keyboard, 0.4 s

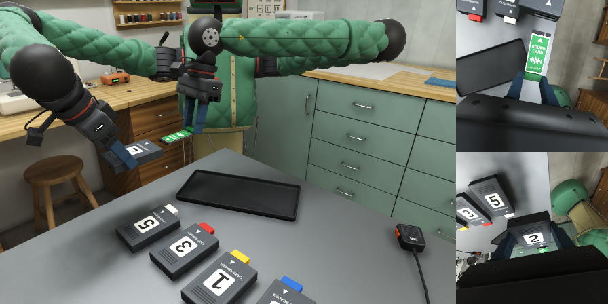R -220 291 549, 34 88 32, -68 0 73, 70. L -88 286 689, -19 96 -18, -68 0 73, 33. Camera 1282, 0 46 89, 100 1 0

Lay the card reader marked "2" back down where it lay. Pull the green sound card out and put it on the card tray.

R> a6 f10 s4 x12 L> d7 f1 s1 q1 x11
